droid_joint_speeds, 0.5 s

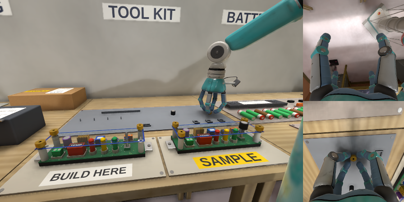R joints 21 112 -48 108 104 -57 -86, 306 -575 875, 1 0 -100, -6 100 0, 24, tips 0 -18 123, 19 0 123, 0 19 123, -19 0 123. L joints 87 103 -51 119 -59 108 -46, 311 398 1147, 0 0 -100, 0 -100 0, 126, tips 0 73 123, 73 0 123, 0 -73 123, -73 0 123. Torso joints 419. Base. Head -46 17. Camera 142 -67 1057, 67 -69 -29, -72 -70 0

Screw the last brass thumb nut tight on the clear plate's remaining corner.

[-0.01, -0.03, -0.01, -0.01, -0.03, 0.01, 0.01, 1.00, 0.000, 0.019, -0.010, -0.026, 0.000, -0.015, 0.000, -0.026, -0.015, 0.026, 0.000, -0.015, 0.00, 0.00, 0.00, 0.00, 0.00, 0.00, 0.00, 0.00, 0.000, 0.000, 0.000, 0.000, 0.000, 0.000, 0.000, 0.000, 0.000, 0.000, 0.000, 0.000, 0.000, 0.000, 0.000, 0.000, 0.00, 0.00]
